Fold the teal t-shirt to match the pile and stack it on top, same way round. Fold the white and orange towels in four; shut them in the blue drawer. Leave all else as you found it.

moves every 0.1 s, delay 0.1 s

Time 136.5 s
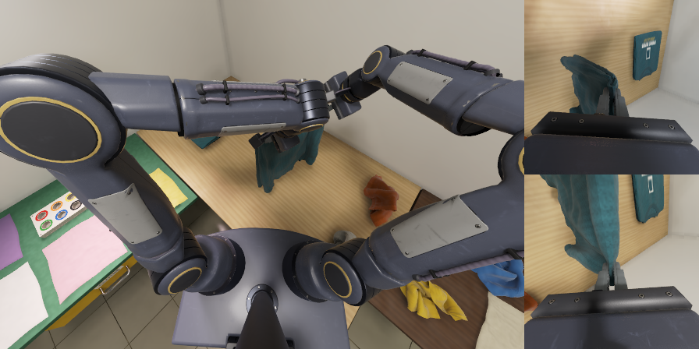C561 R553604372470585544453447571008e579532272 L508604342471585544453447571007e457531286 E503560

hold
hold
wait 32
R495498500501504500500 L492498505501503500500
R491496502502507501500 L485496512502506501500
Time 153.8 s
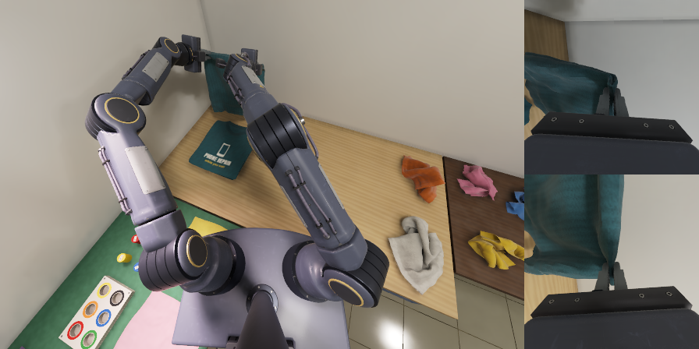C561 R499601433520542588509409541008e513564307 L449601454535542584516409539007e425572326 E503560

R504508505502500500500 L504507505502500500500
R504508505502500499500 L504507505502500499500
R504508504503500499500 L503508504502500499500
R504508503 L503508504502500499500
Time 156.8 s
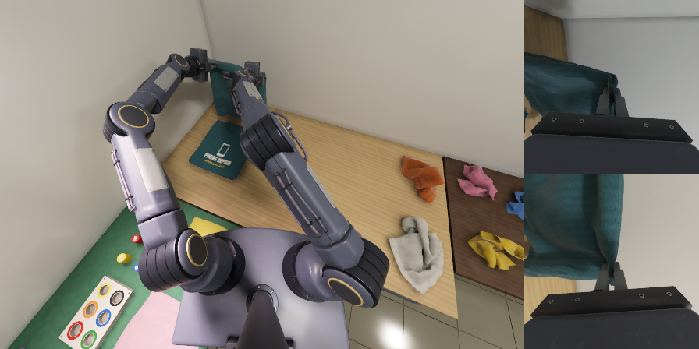C561 R501613437519539590508408538008e509571310 L451613458536539585515408536007e424581330 E503560

R499512494499500500500 L499511494
R499511494e494506499 L498510494
R499511494499499501500e493506498 L499511494499500500500
R498511493498499501500e494505497 L499511493498500501500
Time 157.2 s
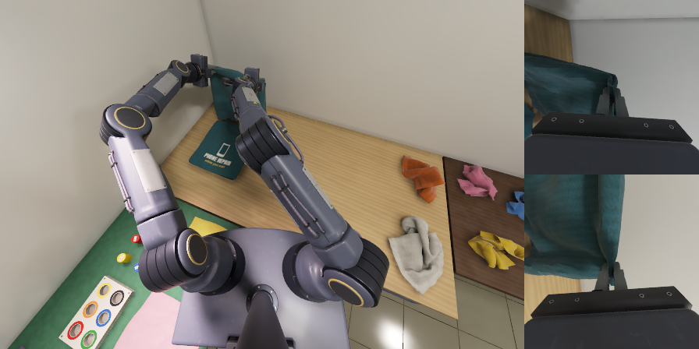C561 R500618435519540590508408539008e507573309 L451618456535540585516408537007e422582329 E503560

R499511491497499501500e495503498 L498511491497500501500
R498511490498499501500e494503496 L497510490498500501500
R496511489498499500500e493503495 L497511489498500502500
R496511487497499500500e492503494 L496510488497500502500
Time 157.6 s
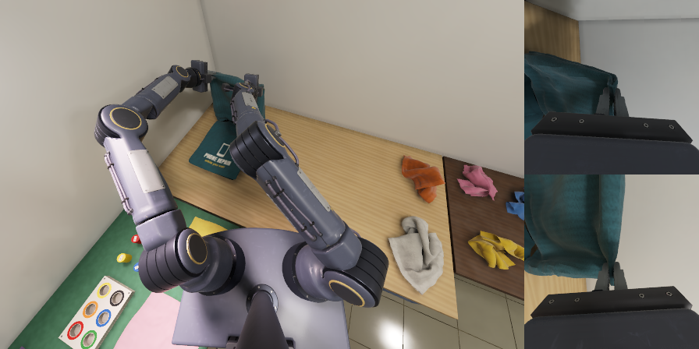C561 R499623432517543588509410543008e504573307 L449623453535543583517410540007e420581328 E503560

R496510486497499501500e491502492 L495510486497500501500
R495511485497499501500e491502491 L495511484497500501500
R495511484497499501500e492501491 L495510484498500501500
R494511483497499500500e493500491 L495510484498500502500
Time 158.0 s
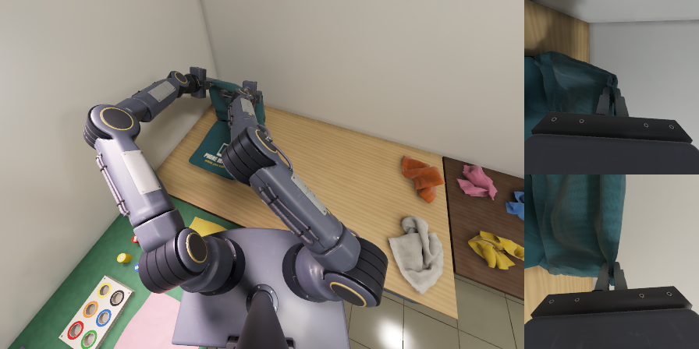C561 R497628427516548587508412547008e501574303 L447628448534548581518412544007e417579325 E503560

R495511483497499500500e494500492 L495511483497500501500
R494511483497499501500e494500492 L494510483497500501500
R495511483497499501500e493501491 L494511483497500501500
R494511484497499501500e494501492 L494511484497500502500
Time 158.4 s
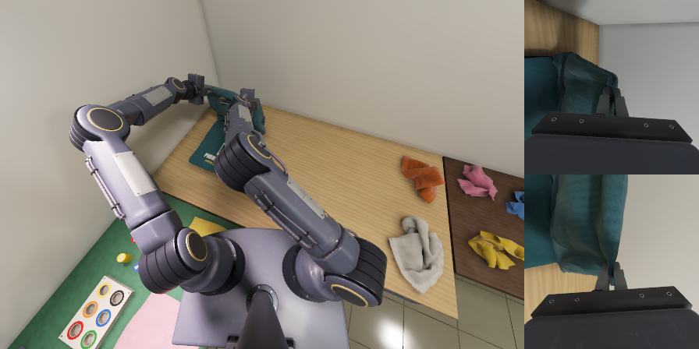C561 R494633420514551585509414551008e497573299 L444633441533551579520414547007e414576322 E503560

R495512484497499500500 L495511484497500502500
R495512484497499500500 L495512484497500502500
R495512484497499500500 L495512484497500501500
R495512484497499501500 L494512484497500501500
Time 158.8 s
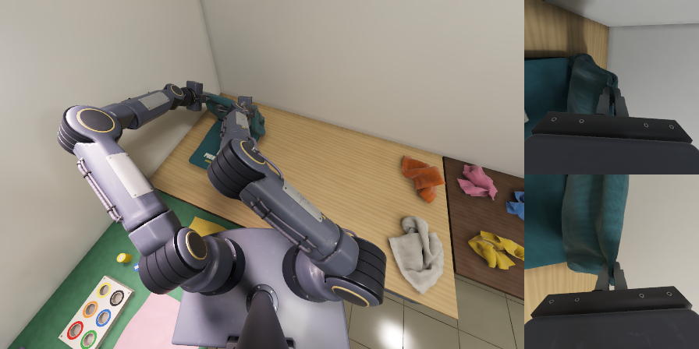C561 R492638414513555583508417554008e495573295 L442638435532555577522417551007e411574319 E503560

R495513484497498501500 L494512484497500501500
R495512484497498501500 L495513484497500501500
R495513484497499500500 L495513484497500502500
R494513484497499500500 L494513484497500502500
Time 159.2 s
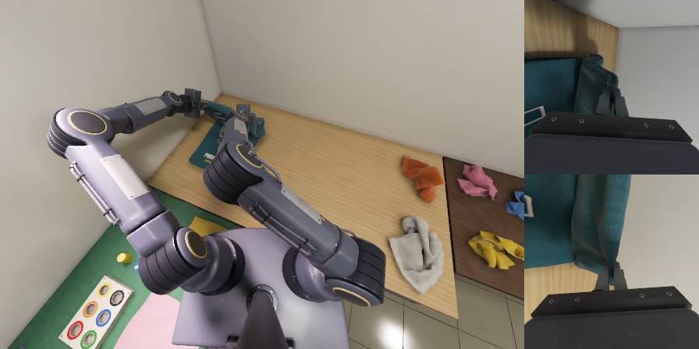C561 R489643408510559580508419558008e494572292 L439643429531559575522419554007e409574316 E503560

R494514483496499500500 L494512484497500502500
R494512483497499501500 L494512484497500501500
R495512483497499501500 L495513483497500501500
R495514483497498501500 L495514483497500501500
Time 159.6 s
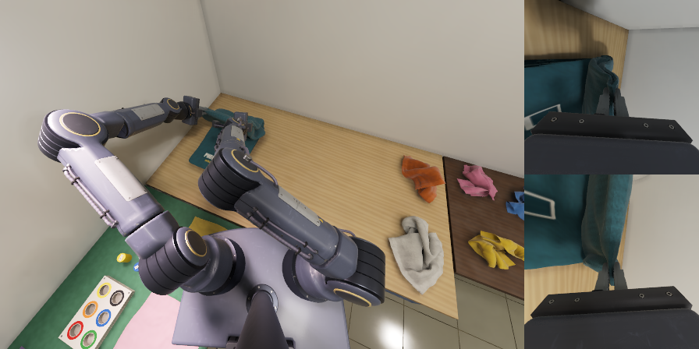C561 R486649402509562578507422562008e492572289 L437649423530562572524422558007e407573314 E503560

R494514483497498500500 L494514483497500502500
R494513484497499500500 L494513484497500502500
R494513484497499500500 L494513483497500501500
R495514484497499501500 L494513483497500501500
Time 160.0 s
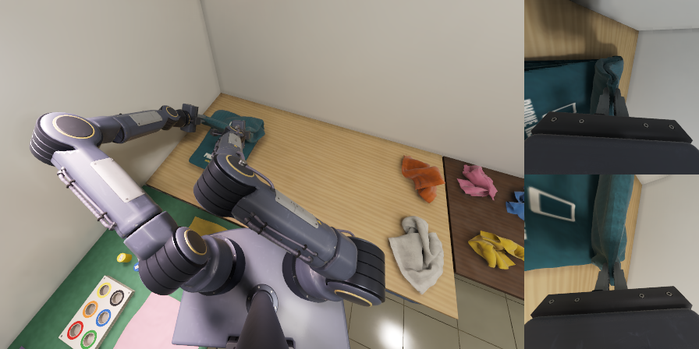C561 R484655395507566575506424565008e490573287 L434655416529566569526425561007e404573312 E503560

R494514483497499501500 L495512484497500501500
R495513483497499500500 L495513484497500502500
R495513484497499500500 L494513484
R494513483496499501500 L494513483497500501500
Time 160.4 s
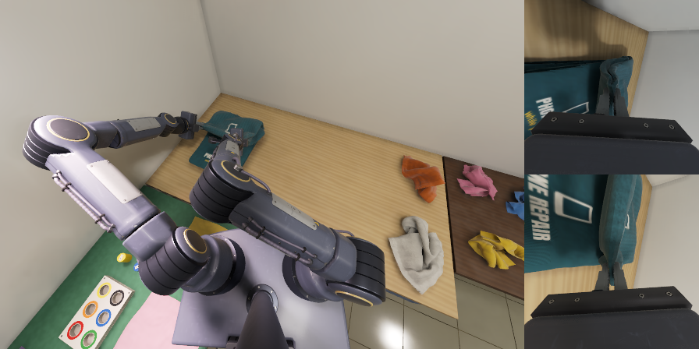C561 R481661389506569573505427568008e489574284 L432661410528569567527428564007e402573310 E503560

R494513483496499501500 L493513484497500501500
R494513484497499500500 L495513484497500502500
R494514484497499500500 L494514483497500502500
R494514483497499500500 L494514483497500501500
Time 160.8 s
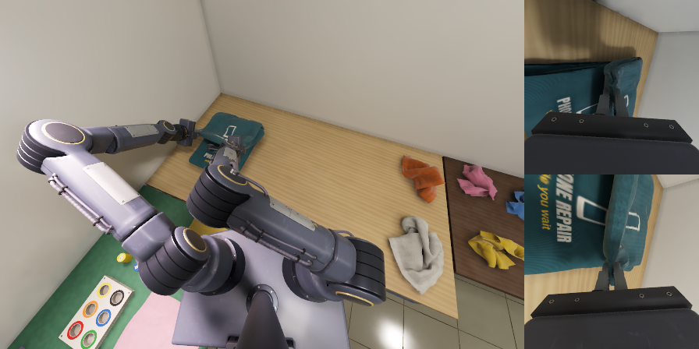C561 R478667383505572569505431572007e487575282 L429667403526572564528431566007e400574308 E503560

R495513483497499501500 L494513484497500501500
R494514483497499501500e494506492 L495513484497500501500
R495513485497499500500 L494512484498500502500
R497507490 L497507489498500501500
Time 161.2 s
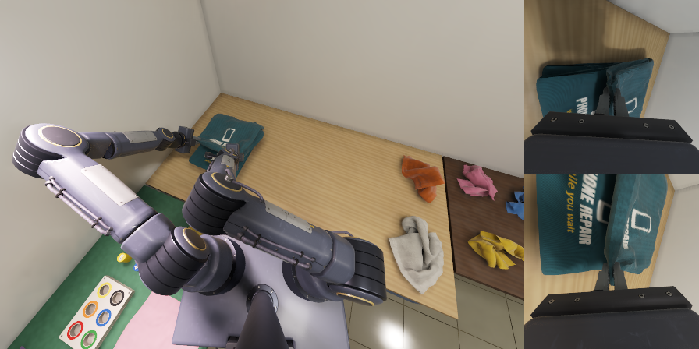C561 R476673376503575566504434575007e485577280 L426673397525575561529434569007e398575306 E503560

R499502495499499500500 L499503495
hold
hold
hold
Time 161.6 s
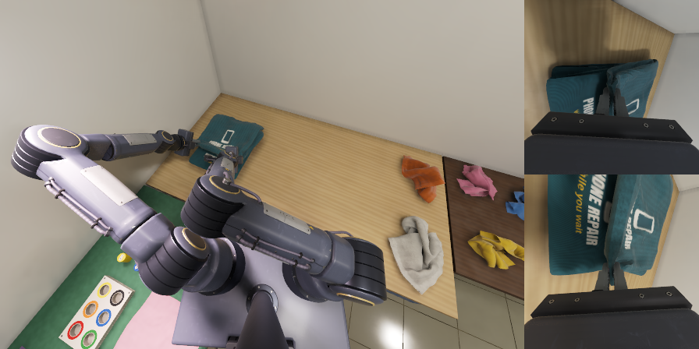C561 R475675374503576565503434575007e485578279 L425675395525576560529435570007e397575306 E503560

hold
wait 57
Re502498504
Re504496506
Re505495507
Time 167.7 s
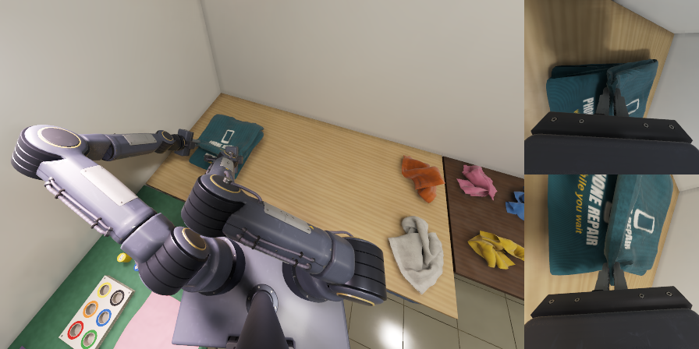C561 R475675375503576565503434575007e485578279 L425675395525576560529435570007e397575306 E503560

R500501498 L500500498
R499503494 L499502495
R498506491 L498505491
R497507490 L497506490
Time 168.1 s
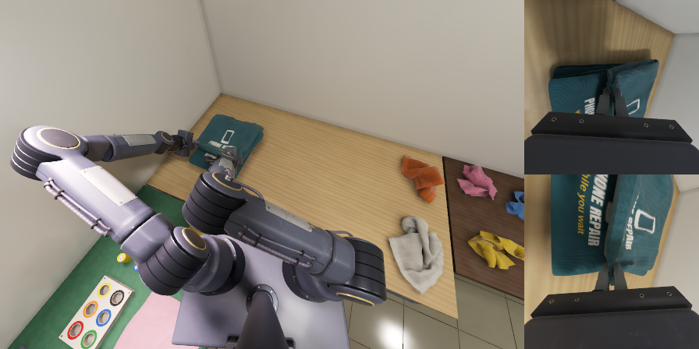C561 R474676373503576565503434575007e485577280 L425676394525576560529435570007e397575305 E503560

R497507490 L497506490
R497506490 L497507490
R498505491 L498506491
R498504491 L498504492
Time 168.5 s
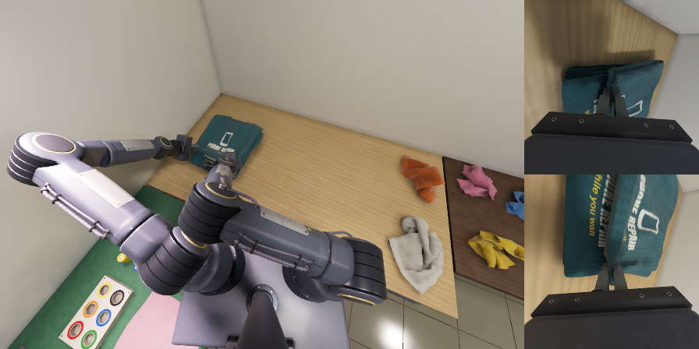C561 R473679370503575566503434575008e483579277 L423679391525576560529435570007e394577303 E503560

R498504492 L498503492
R498503492 L497503492501500500500
R498503492 L497503492
R497503492501500500500 L497503492
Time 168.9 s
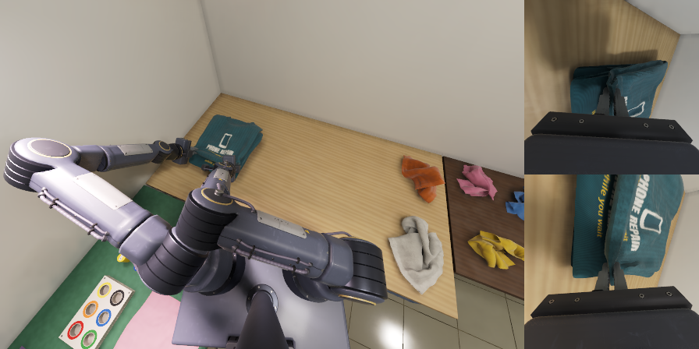C561 R472681367503575566504434575008e482581274 L422681388525575561529434569007e392579301 E503560

R498503492 L498502493
R498502493 L499502493500500500500
R498501493 L499501493
R499501493 L499501493
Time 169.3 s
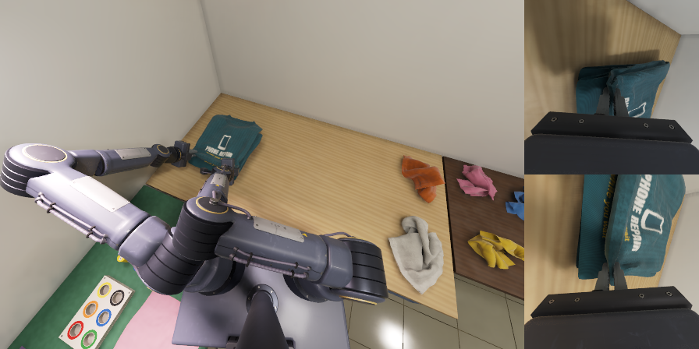C561 R470682364503575566504434575008e480583270 L421682385525575561529434569007e390581299 E503560

R499501494 L498500494501500500500
R499500496501499500500 L499500496
hold
R501499498500500500500
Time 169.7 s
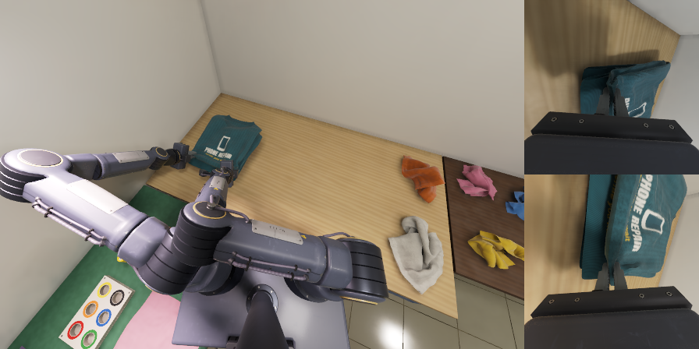C561 R470682363503574567503433574008e480584268 L421682384526574562529433568007e388582296 E503560

hold
R501499499
hold
hold
R501500499 L500499499
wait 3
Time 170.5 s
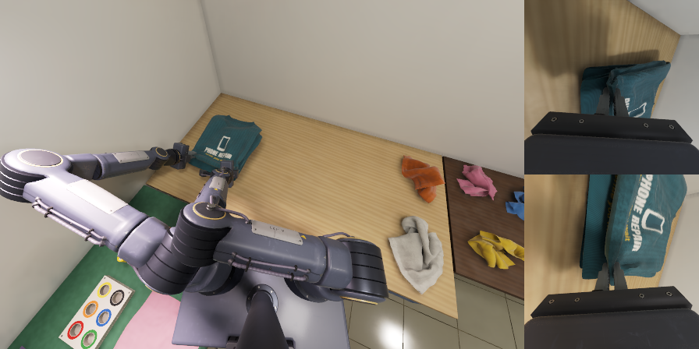C561 R470683363503574567504433574008e479584268 L420682384526574562529433568007e388582296 E503560

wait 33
R499500496498499500500 L499499496
R498501493496498500500 L498500493
R498501492495498501500 L497500492
R499500493495498501500 L498499493
R499499494495498500500 L499499494
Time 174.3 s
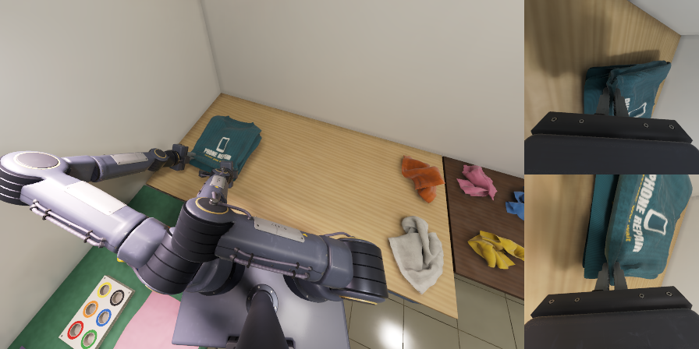C561 R469683361502577564502436577008e481581270 L420683382526574562529433568007e387582295 E503560

R499499495495499500513e505492508 L499499495500500500513
R499498496
R500497498499500500529 L500498497499500500529
R500497498 L500496498
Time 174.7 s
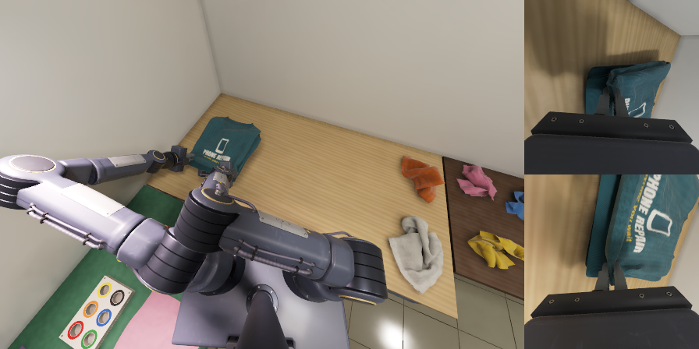C561 R468683359501581559502441581008e483578273 L419683380526574562529433568007e386582293 E503560

R500497498 L500495498
R500497497e500499497 L500495498
R500496497499499500500e500499497 L500496497
R499496495498499500500 L499496495500500501500
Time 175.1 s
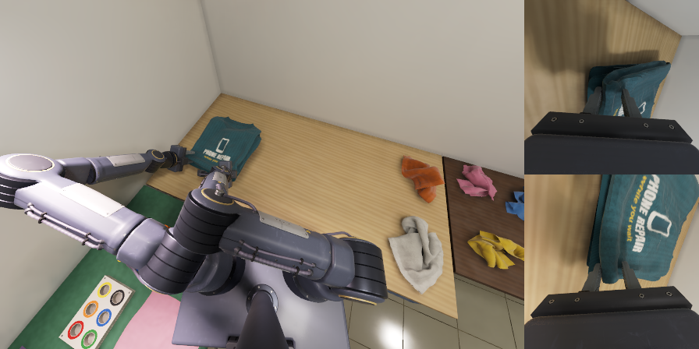C561 R468682359501581559501441581037e483578272 L419682380526574562529433569036e386581292 E503560

R498495494496498501500 L498495493499500501500
R497494491495498501500 L497494491498500501500
R497492490495497500500 L497495489498500501500
R496491487496497500500 L496494487498500501500
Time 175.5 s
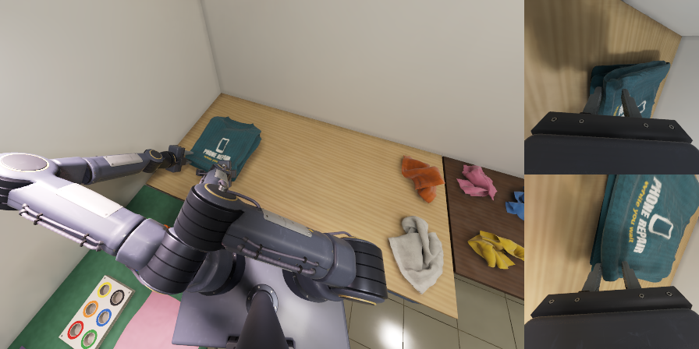C561 R467680357499583555500445583037e485574273 L418680377525576560529435570036e387578291 E503560

R496490488496498500500 L496493487498500501500
R497490489495498500500 L496492488498500501500
R497490490495497500503 L497492489497500501503
R498490492494497499500 L498492491496500502500
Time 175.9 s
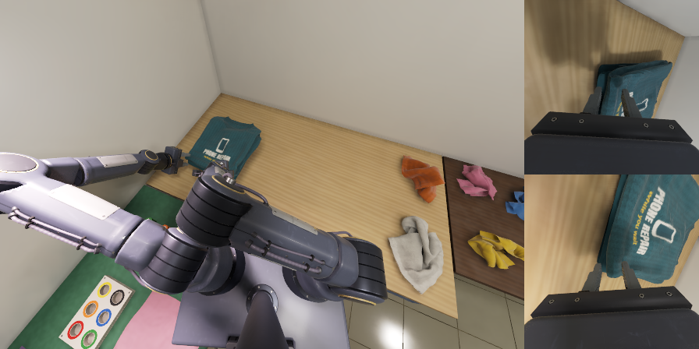C561 R465677352497587549496451587037e489568274 L416678372524578558530437572036e388573288 E503560

R498490492493496499504 L498490493495500502505
R499488494493495499500 L498488493494500502500
R499487494494495499500 L498487493494500503500
R498486494494495499500 L499485493494500503500
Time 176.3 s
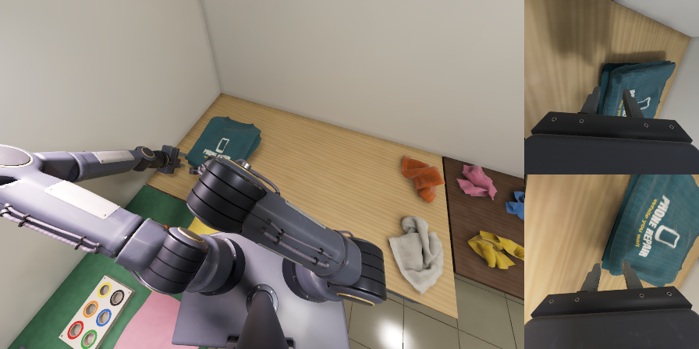C561 R464673349496591541491459591041e494562278 L414674369522582553531443576041e392566288 E503560

R499486494493496499503 L499484494494500503500
R499484495493495500500 L498482494494500502500
R499484496493495500500 L499482495495501502504
R499483496493495499500 L499480495495500503500
